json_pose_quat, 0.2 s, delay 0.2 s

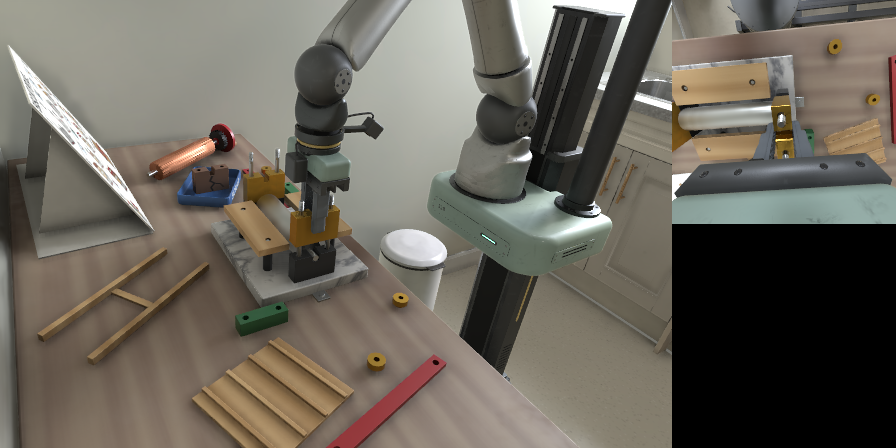R 519 71 128, 0 -1 -100, 0 100 -1, 22. Base. Camera 851 637 506, -48 -72 -50, -86 51 8
{"arm": {"position": [0.519, 0.071, 0.128], "rotation": [0.001, 0.001, 1.000, -0.003], "gripper": 0.022}, "base": [0.000, 0.000, 0.000]}

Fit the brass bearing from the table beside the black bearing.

{"arm": {"position": [0.519, 0.071, 0.106], "gripper": 0.000}}
